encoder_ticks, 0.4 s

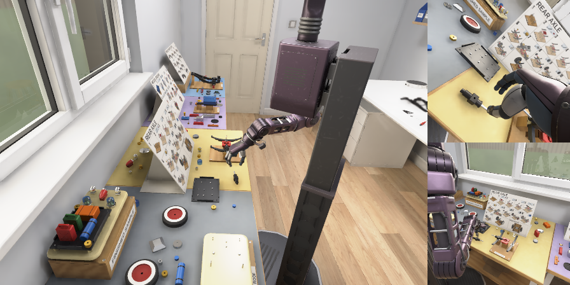R joints -9 27 -54 122 -8 -60 25, 251 9 74, 1 0 -100, 80 60 1, 33, tips 13 16 105, 20 62 105, 5 62 105, -8 34 55, -18 32 50. Torso joints 784. Base. Camera -147 877 734, 44 -74 -50, -85 -53 3
1942,2355,1433,3434,1961,1365,2333,33,13,16,105,20,62,105,5,62,105,-8,34,55,-18,32,50,784,0,0,2048

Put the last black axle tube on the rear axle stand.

1942,2351,1431,3425,1962,1373,2335,33,13,16,105,20,62,105,5,62,105,-8,34,55,-17,32,50,784,0,0,2048
